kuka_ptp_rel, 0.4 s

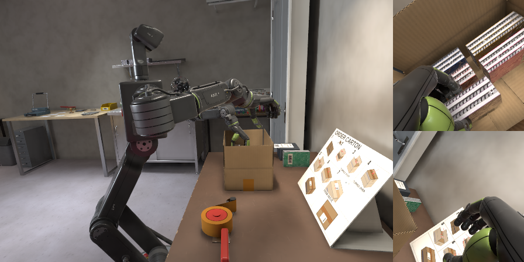R joints 92 94 -86 130 70 -34 26, 452 -299 348, 43 17 -89, 82 34 46, 46, tips 15 16 124, 21 77 126, 4 78 125, -13 78 122, -27 79 109. L joints 57 27 -67 96 55 -74 39, 478 30 117, -29 -6 -96, -87 44 24, 31, tips 15 -22 124, 22 -68 126, 5 -67 126, -12 -65 122, -27 -63 109. Torso joints 466. Base. Camera 28 -1086 528, 20 95 -23, 97 -22 -7

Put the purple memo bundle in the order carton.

R: PTP_REL {A1 -0.01, A2 -0.02, A3 -0.01, A4 -0.05, A5 0.03, A6 0.03, A7 -0.05}
R: GRIP(46.3)
L: PTP_REL {A1 -0.51, A2 0.55, A3 -0.34, A4 1.04, A5 2.04, A6 -2.88, A7 0.78}
L: GRIP(16.2)
L: SET_thumb({thumb_x 1.2, thumb_y 0.3, thumb_z 0.6})
